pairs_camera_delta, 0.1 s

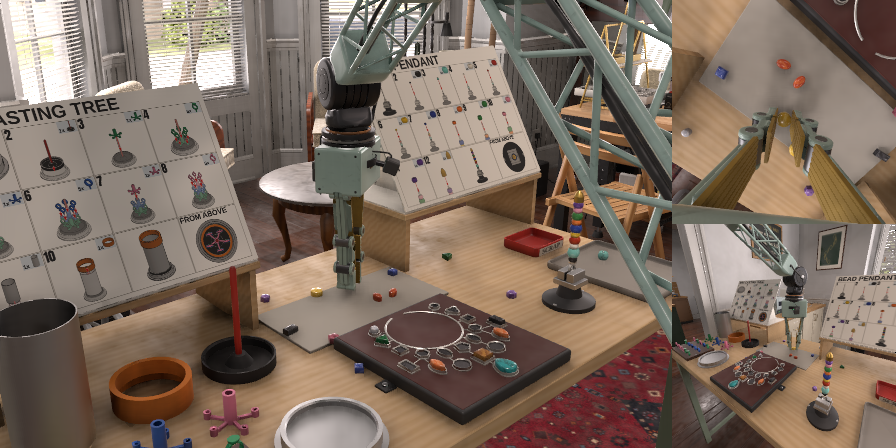R 24 88 1268, 1 94 34, -33 33 -88, 21. Base. Camera 559, -2 -94 -34

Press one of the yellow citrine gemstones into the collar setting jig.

position x=+13 y=-19 z=-33 rotation rx=-0.1 ry=-1.6 rz=-0.9 grip=-10 | base forward=+0 left=+0 turn_left=+0.0
